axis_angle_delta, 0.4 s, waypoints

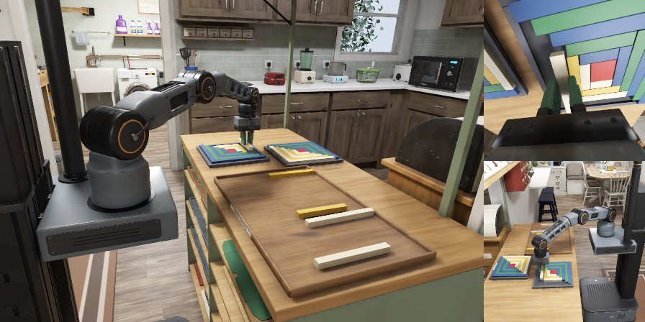R 565 407 57, -1 -1 -100, -100 2 1, 17. Base. Camera 103 -757 435, 33 88 -35, 94 -35 2

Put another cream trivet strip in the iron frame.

position: -0.2 -0.3 -1.8; rotation: 0.14 -0.99 0.09 0.2; gripper: 0.0
base: 0.0 0.0 0.0
